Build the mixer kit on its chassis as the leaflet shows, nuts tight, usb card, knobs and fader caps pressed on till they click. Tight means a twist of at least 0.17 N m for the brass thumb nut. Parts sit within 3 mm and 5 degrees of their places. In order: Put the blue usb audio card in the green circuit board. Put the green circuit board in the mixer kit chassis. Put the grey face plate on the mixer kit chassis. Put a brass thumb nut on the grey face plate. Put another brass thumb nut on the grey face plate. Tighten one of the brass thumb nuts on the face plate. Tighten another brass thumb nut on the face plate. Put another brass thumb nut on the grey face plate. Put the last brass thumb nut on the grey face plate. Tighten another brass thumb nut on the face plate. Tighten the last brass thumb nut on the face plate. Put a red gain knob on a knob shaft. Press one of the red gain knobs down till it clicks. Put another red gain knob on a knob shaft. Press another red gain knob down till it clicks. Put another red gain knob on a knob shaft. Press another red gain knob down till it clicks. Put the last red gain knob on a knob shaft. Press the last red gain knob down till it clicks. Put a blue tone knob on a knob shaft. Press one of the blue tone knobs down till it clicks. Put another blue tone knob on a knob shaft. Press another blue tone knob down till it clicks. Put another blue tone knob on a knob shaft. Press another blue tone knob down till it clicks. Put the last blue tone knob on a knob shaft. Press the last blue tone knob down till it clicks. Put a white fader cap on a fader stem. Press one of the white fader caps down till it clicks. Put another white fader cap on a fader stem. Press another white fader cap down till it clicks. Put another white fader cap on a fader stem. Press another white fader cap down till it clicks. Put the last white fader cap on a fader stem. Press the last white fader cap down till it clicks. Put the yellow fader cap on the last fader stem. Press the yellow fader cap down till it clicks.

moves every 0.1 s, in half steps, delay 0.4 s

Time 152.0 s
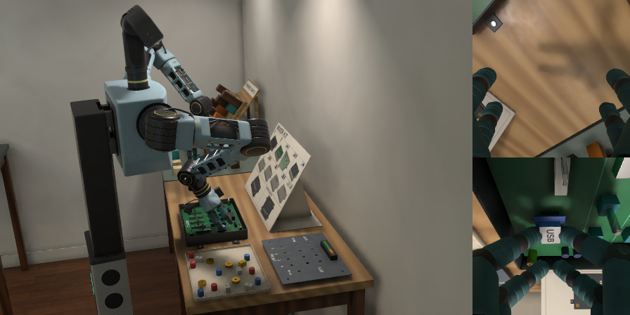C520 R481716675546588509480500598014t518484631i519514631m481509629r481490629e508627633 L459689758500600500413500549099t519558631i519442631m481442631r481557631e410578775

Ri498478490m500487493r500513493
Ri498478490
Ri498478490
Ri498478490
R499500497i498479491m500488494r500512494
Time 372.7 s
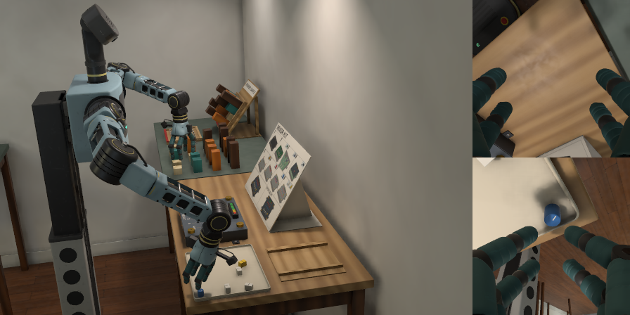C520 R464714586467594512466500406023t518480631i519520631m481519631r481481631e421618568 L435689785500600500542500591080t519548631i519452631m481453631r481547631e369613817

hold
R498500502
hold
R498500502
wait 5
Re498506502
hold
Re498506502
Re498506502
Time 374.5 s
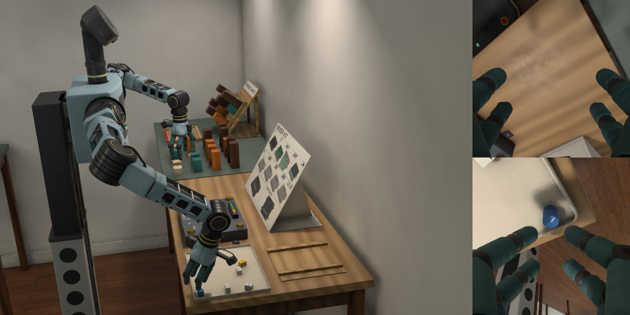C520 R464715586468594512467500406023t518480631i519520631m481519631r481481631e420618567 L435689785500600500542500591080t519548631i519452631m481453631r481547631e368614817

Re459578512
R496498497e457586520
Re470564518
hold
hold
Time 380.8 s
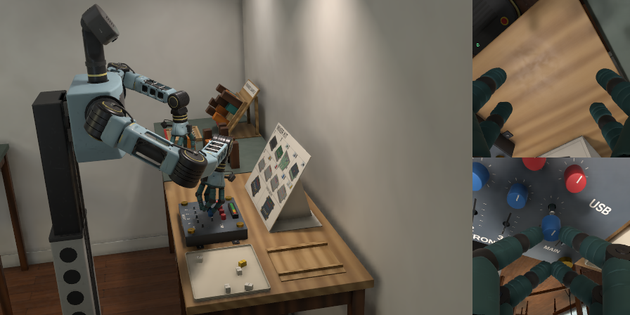C520 R466705682474594477566500425011t518486631i519514631m481506628r481494628e459644622 L435689785500600500542500591080t519548631i519452631m481453631r481547631e368613817

R498510498
R498510498
R498512498
R498512498
R498512498
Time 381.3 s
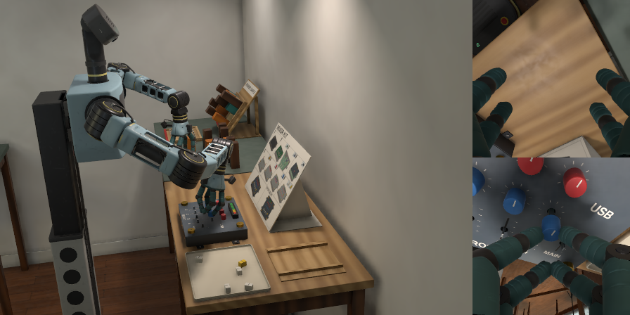C520 R466707682474594478565500424011t518486631i519514631m481506628r481494628e459645621 L435689785500600500542500591080t519548631i519452631m481453631r481547631e368613817

R498510498
hold
hold
hold
hold
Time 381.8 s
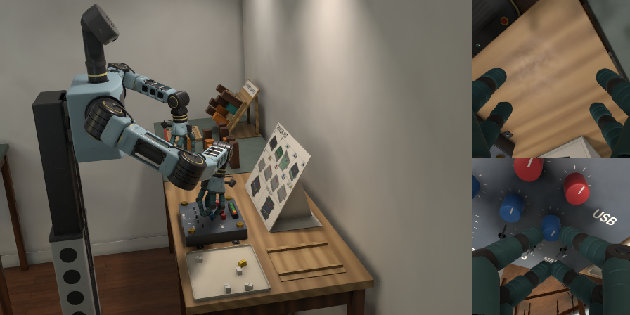C520 R466710682474594478565500424011t518486631i519514631m481506628r481494628e458646621 L435689785500600500542500591080t519548631i519452631m481453631r481547631e368613817

Rt500505498i500491497m500496498r500504498
R498500498t500501500i500499500m500499500r500501500
Rt500498500i500502500m500502500r500498500
Rt500496500i500504500m500504500r500496500
Rt500496500m500504500r500496500
R498500498
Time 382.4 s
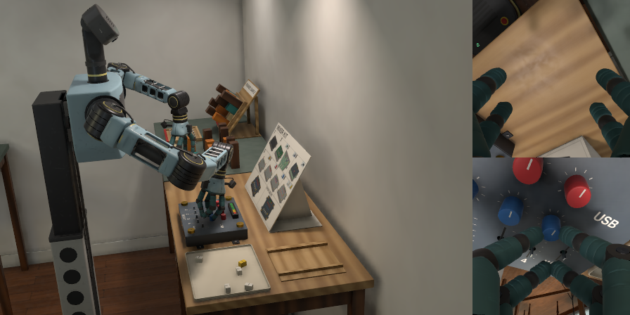C520 R466711682474594478565500424012t518486631i519514631m481506628r481493628e458646622 L435689785500600500542500591080t519548631i519452631m481453631r481547631e368613817

Rm500507502r500494502
Ri500501500m500507502r500494502
Rm500507502r500494502
R498498498m500505501r500495501
R498494498r500497501
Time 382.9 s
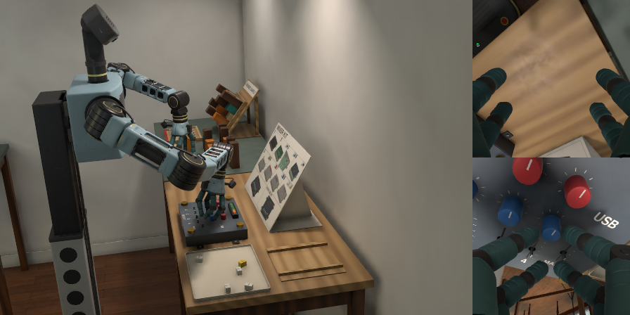C520 R466711682474594478565500424021t518481631i519518631m481510628r481489628e458646622 L435689785500600500542500591080t519548631i519452631m481453631r481547631e368613817

R498486498r500498501
R498482498
R500480498
R500482498500502500500t500505500i500495500m500496501r500505500
R501488496
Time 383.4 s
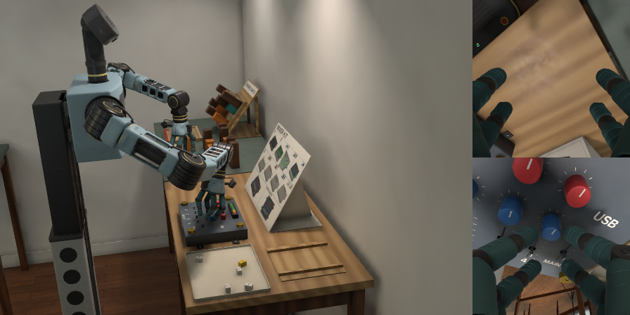C520 R466710682474594478565500424021t518481631i519519631m481518631r481482630e458646622 L435689785500600500542500591080t519548631i519452631m481453631r481547631e368613817

R504494493t500505500i500495500m500496500r500505500
R504496491t500505500i500495500m500494500r500505500
R504498493t500505500i500495500m500494500r500505500
R501500494t500505500i500495500m500495500r500505500
R501502494t500505500i500495500m500495500r500505500
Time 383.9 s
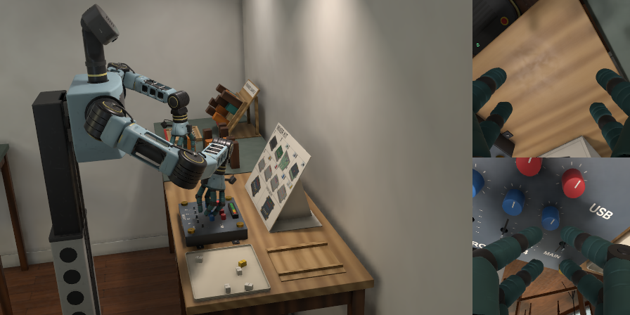C520 R466707682474594479564500423014t518485631i519515631m481516631r481485631e459645621 L435689785500600500542500591080t519548631i519452631m481453631r481547631e368613817

R499506496t500505500i500495500m500494500r500505500
R498508498t500504500i500495500r500505500
R496512497t500503499i500495498m500495498r500505498
R496512497t500504498i500493497m500494497r500506497
R497514495t500507497i500488495m500489495r500511495
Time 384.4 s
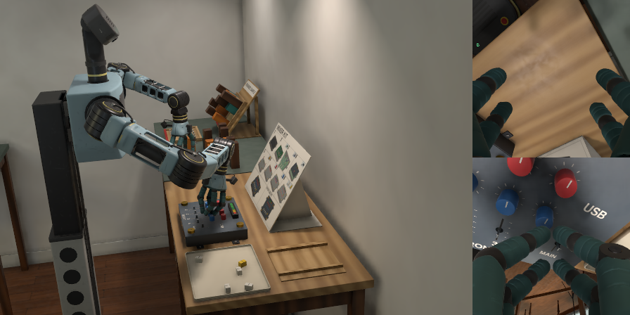C520 R468707681474594479564500423000t518493631i519509631m481509631r481492631e459644620 L435689785500600500542500591080t519548631i519452631m481453631r481547631e368613817

R497516493t500510496i500482491m500484492r500516492
Rt500510496m500483491r500517492
Rt500508496m500484491r500516492
Ri500483491r500515492
Rt501507496m500485492
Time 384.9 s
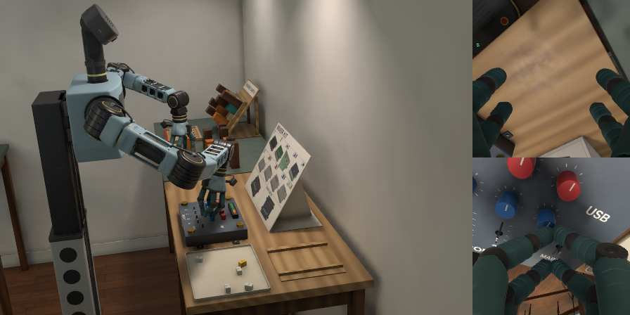C520 R467708681475594479564500423000t518496630i519507632m481506631r481494631e459645620 L435689785500600500542500591080t519548631i519452631m481453631r481547631e368613817

Ri500484491r500514492
R499506494t501506497m500486492
R501496496i500486492r500513492
R500488490498504502500t500506497m500487492
R498482479498510502500t500501499i500495497m500495497r500505497
R492484460500522500500t500499500i500499499m500499499r500501499
R484490429500536500500t500499500
R479496402500552500500t500499500i500500499m500500499r500500499
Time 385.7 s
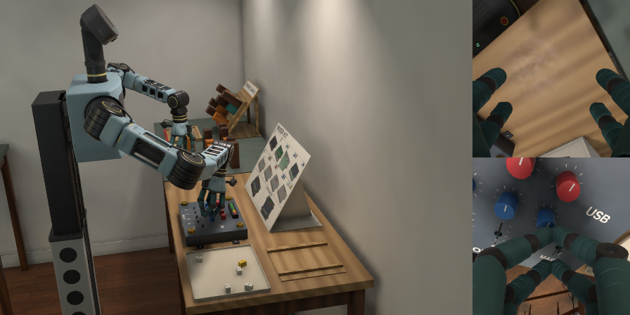C520 R467708681475594479564500423000t518495629i519506631m481505631r481495630e458645620 L435689785500600500542500591080t519548631i519452631m481453631r481547631e369613817

R477498383500562502500t500493501i500505500m500506500r500494500
R476502375500568502500t500487501i500512501m500513501r500487501
R475510371499570504500t500487501i500514501m500514501r500486501
R476522375500568502500i500510501m500510501r500490501
R479538383500562502500t500497500m500504500r500496500
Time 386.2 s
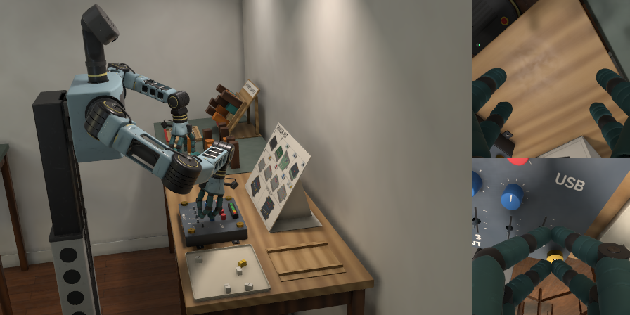C520 R465706670471594485547500412000t518493630i519507630m481507630r481493630e455643607 L435689785500600500542500591080t519548631i519452631m481453631r481547631e368613817

R483544403500552502500i500501500
R488540428498538502500t500501500i500499500m500499500r500501500
R493528456498524500500
Rt500502500
Ri500499500m500499500r500501500
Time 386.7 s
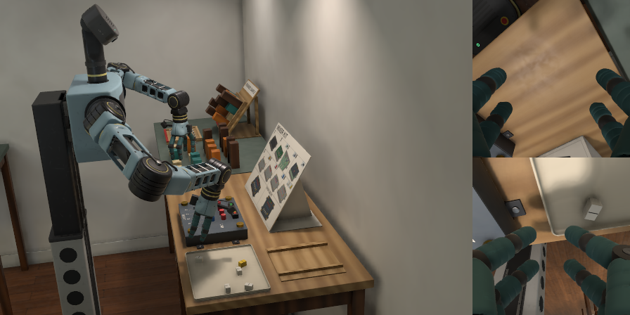C520 R460710642466594503495501400025t518479631i519520631m481521631r481479631e438635580 L435689785500600500542500591080t519548631i519452631m481453631r481547631e368613817

R498500500500500500500
Ri500499500m500499500r500501500
Rr500501500
Rm500499500
hold
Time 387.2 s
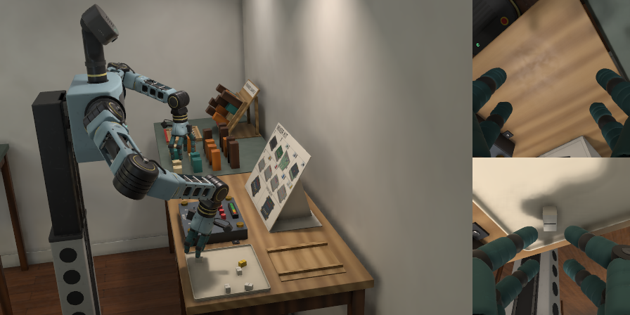C520 R459715632467594508476500403022t518481631i519519631m481520631r481480631e432631575 L435689785500600500542500591080t519548631i519452631m481453631r481547631e369613817

R498500502
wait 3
R496504501
R494508501
R494516501500498500500
R494520501
R496522501
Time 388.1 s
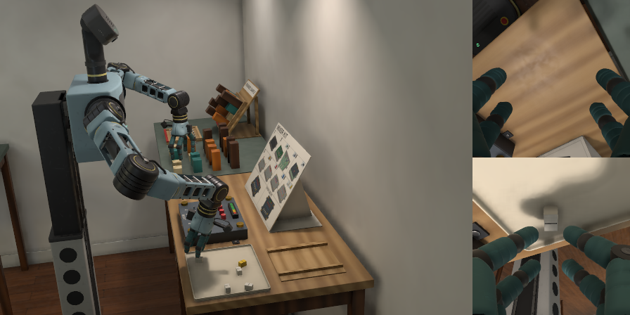C520 R459716633467594508476500403021t518481631i519519631m481518631r481481631e432631575 L435689785500600500542500591080t519548631i519452631m481453631r481547631e369613817

R496520499
R498514500
R498508500t500504500i500495500m500495500r500505500
R498504500
Rt500504500i500495500m500495500
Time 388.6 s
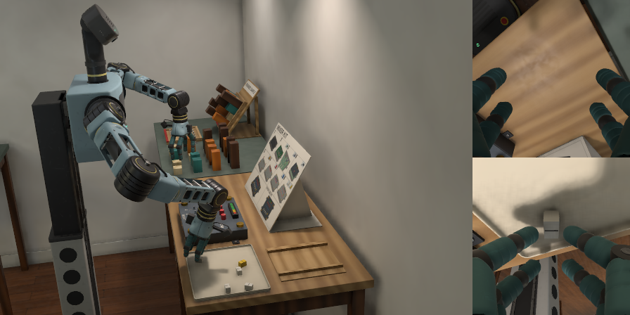C520 R458720633466594508477500403021t518481631i519519631m481518631r481481631e432633576 L435689785500600500542500591080t519548631i519452631m481453631r481547631e369613817

Rt500504500i500495500m500495500r500505500
Rt500504500i500495500m500496500r500505500
Rt500501500i500497499m500498499r500502499
Rt500504498i500491496m500493497r500506497
Rt500508496i500485493m500488494r500511494
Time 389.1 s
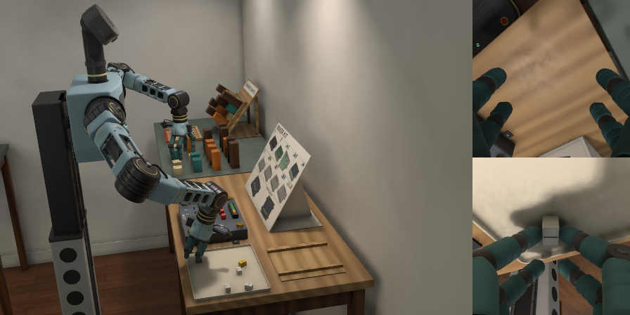C520 R458721633466594508477500403013t518485631i519514631m481514631r481486631e432634577 L435689785500600500542500591080t519548631i519452631m481453631r481547631e369613817

Rt500510495i500484492m500487493r500512494
Rt500510496i500484493m500489495r500510496
hold
hold
R498496500
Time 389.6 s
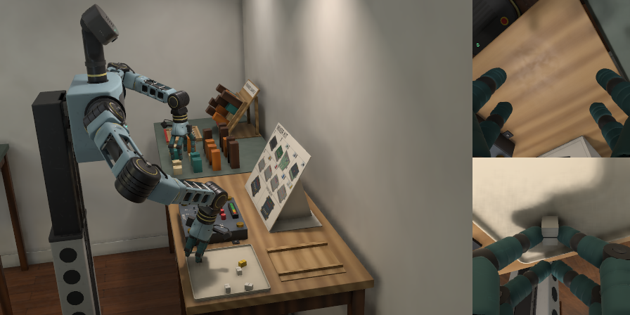C520 R458721633467594508477500403009t518487630i519512631m481506629r481493628e432634577 L435689785500600500542500591080t519548631i519452631m481453631r481547631e369613817

R497484504
R498466512500498500500
R495440536500494500500
R489422565500490500500
R484432601500484500500
R481454625500480502500
R480476641500478502500
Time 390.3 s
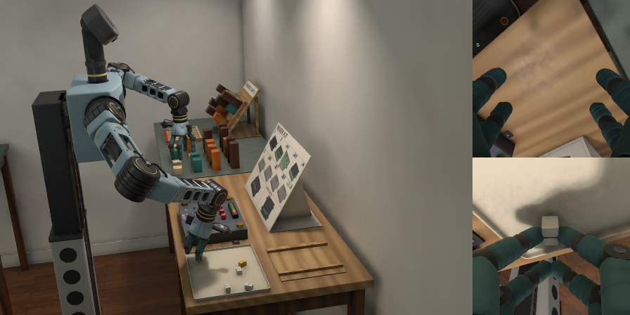C520 R458719634467594508478500403009t518487630i519512631m481505629r481494629e432633576 L435689785500600500542500591080t519548631i519452631m481453631r481547631e369613817

R481488643500476500500
R479496645502476500500
R478498642502476500500
R478498642502478498500
R478498640502478498500
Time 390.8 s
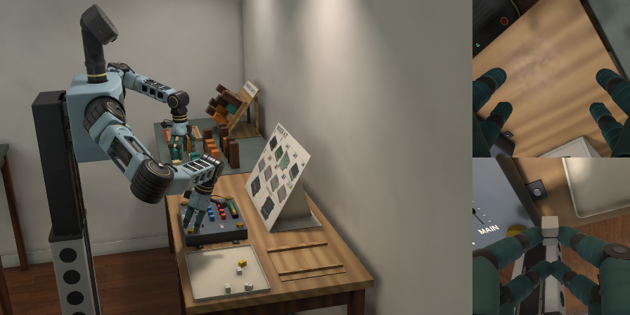C520 R455706656466594503490500401009t518487630i519512631m481505629r481494629e442640586 L435689785500600500542500591080t519548631i519452631m481453631r481547631e369613817

R481500635500478498500
R483500623502480498500
R485500595502486498500
R489498563502490498500
R494500529
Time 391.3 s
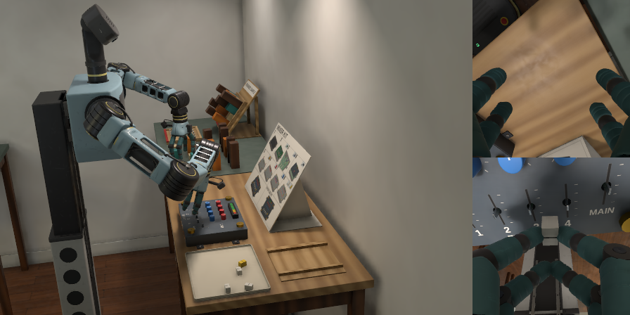C520 R450706689465594497509500400009t518487630i519512631m481505629r481494629e454650616 L435689785500600500542500591080t519548631i519452631m481453631r481547631e368613817

hold
hold
hold
hold
R498498500
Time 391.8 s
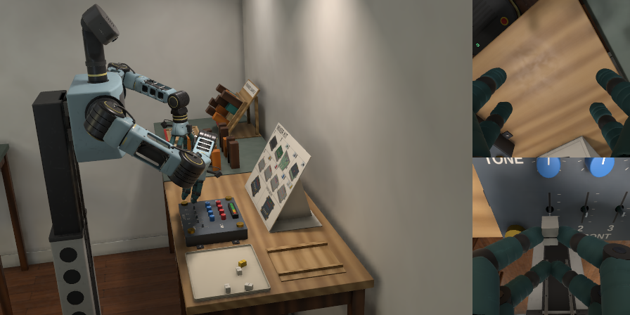C520 R447706709466594492520499402009t518487630i519512631m481505629r481494629e456651638 L435689785500600500542500591080t519548631i519452631m481453631r481547631e369613817

hold
R498502498
R499506496
R499510496498500500500
R499512496
R496512497
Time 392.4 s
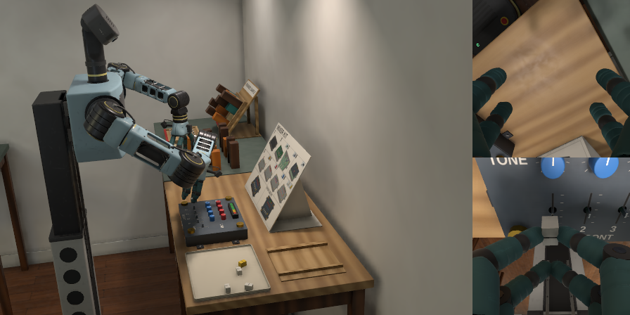C520 R447706710466594493520500402009t518487630i519512631m481505629r481494629e456651638 L435689785500600500542500591080t519548631i519452631m481453631r481547631e368613817

R496510497
R496510497
R498512498
R498512498
R498512498
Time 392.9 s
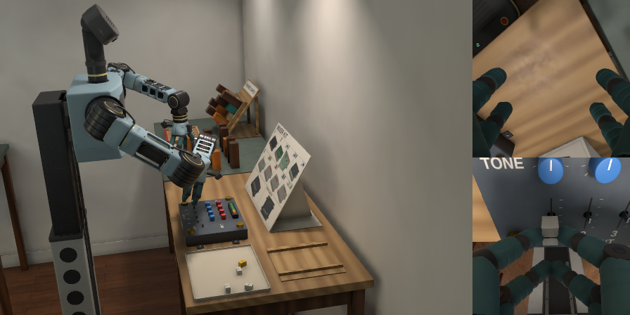C520 R447708709466594492520499402009t518487630i519512631m481505629r481494629e455652638 L435689785500600500542500591080t519548631i519452631m481453631r481547631e368613817

R498498498
hold
hold
R498500498
hold
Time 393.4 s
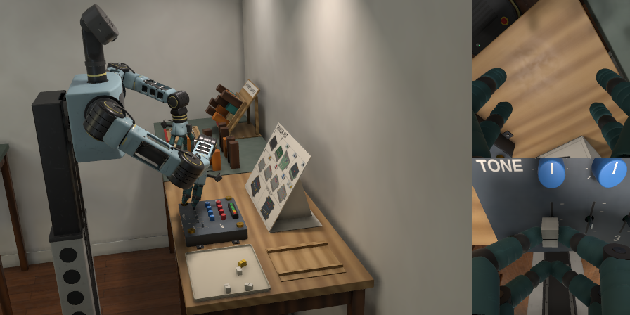C520 R447710709467594492520499402008t518487630i519511631m481505629r481494629e455652638 L435689785500600500542500591080t519548631i519452631m481453631r481547631e369613817

hold
R498496498
R498494498
R498492498
R498492498498498500500
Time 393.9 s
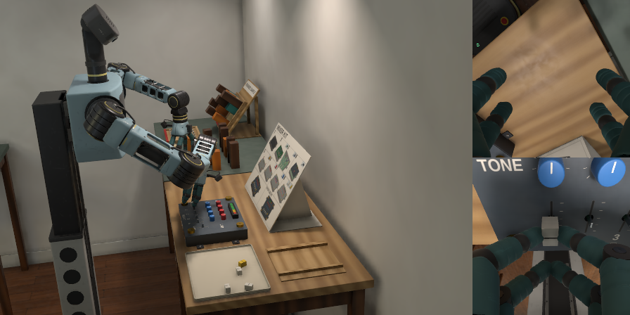C520 R447710709467594492520499402009t518487630i519512631m481505629r481494629e455652638 L435689785500600500542500591080t519548631i519452631m481453631r481547631e369613817

hold
hold
hold
hold
hold
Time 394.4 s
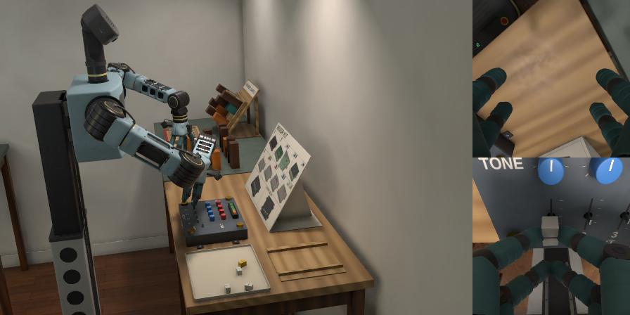C520 R447709709467594491521498402009t518487630i519512631m481505629r481494629e455652638 L435689785500600500542500591080t519548631i519452631m481453631r481547631e368613817

R499498496
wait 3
R499500496
R499504496
hold
R498504498
R498504498500502498500
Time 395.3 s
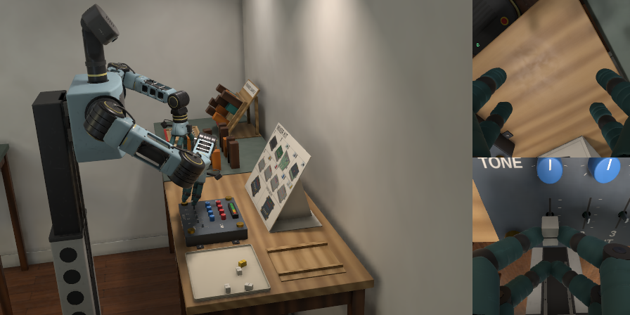C520 R447708709467594491521498402009t518487630i519512631m481505629r481494629e455651638 L435689785500600500542500591080t519548631i519452631m481453631r481547631e368613817

R498508498
R496510497
R496512497
R499512496
hold
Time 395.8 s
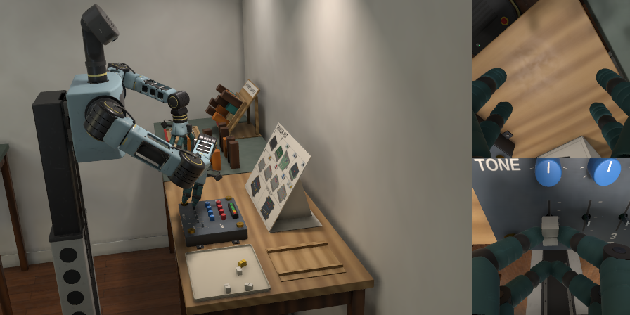C520 R448710709467594491520498402009t518487630i519512631m481505629r481494629e455652638 L435689785500600500542500591080t519548631i519452631m481453631r481547631e368613817

hold
hold
Rt500507498i500488495m500493497r500507497
R498500498t500502499i500496498m500498499r500502499
Rt500499500i500501500m500501500r500499500
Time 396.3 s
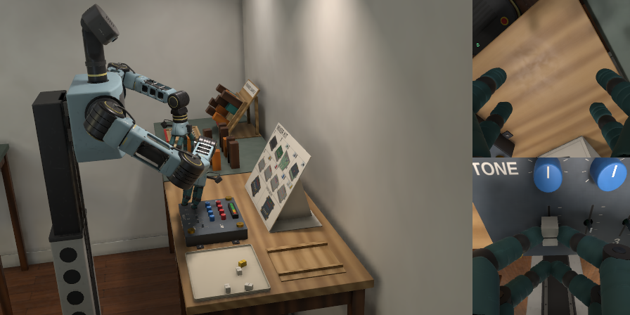C520 R447712709467594491520498402009t518487630i519511631m481505629r481494629e455652638 L435689785500600500542500591080t519548631i519452631m481453631r481547631e369613817

Rt500497500i500503500m500503500r500497500
R498500498t500496500i500504500m500504500r500496500
hold
Rt500499500i500504500m500507501r500494501
Ri500503500m500507501r500494501
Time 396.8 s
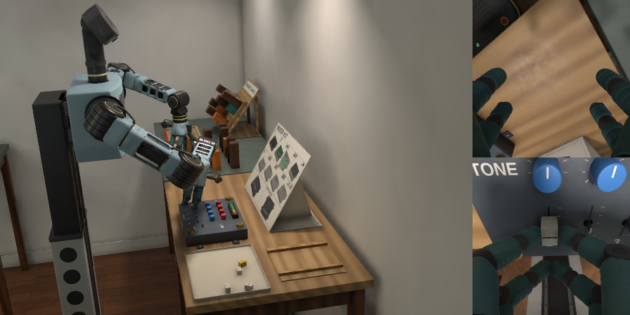C520 R448712709467594491520498402012t518485631i519513631m481507629r481492629e455652638 L435689785500600500542500591080t519548631i519452631m481453631r481547631e369613817

Rm500507501r500494501
R498498498m500505501r500495501
R498496498t500499500i500501500
R498488498r500498501
R498480498
